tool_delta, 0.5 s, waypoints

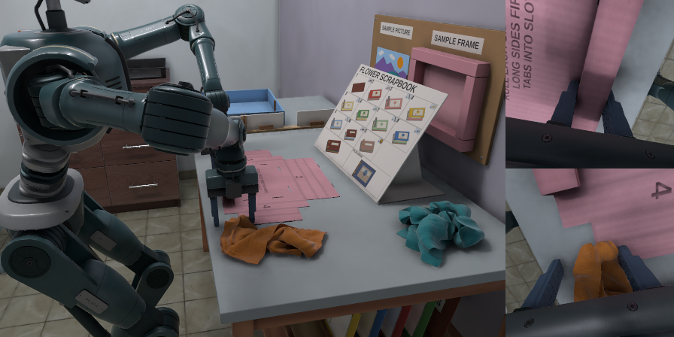R -53 489 815, 1 100 2, 99 -2 16, 71. L -94 490 1062, 5 100 1, -99 5 -16, 30. Base. Camera 503, -1 41 91, 100 2 0

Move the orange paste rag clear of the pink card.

R500497503502500500485 L500500510500500499497 B500500500
